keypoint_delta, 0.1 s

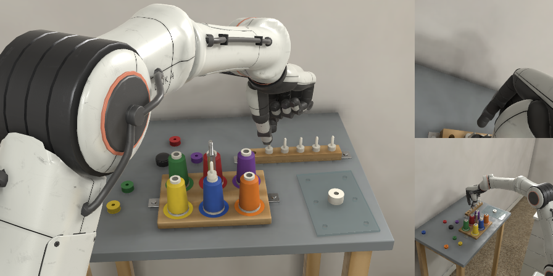R 98 553 851, 4 100 8, 39 -9 92, 4, tips 22 48 176, 22 85 178, 9 62 106, -14 57 94, -31 55 85. Camera 627, -3 55 83, 100 5 0

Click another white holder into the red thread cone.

R499520501502500504499501496t500501500i500498500m500501500r500499500l501500500
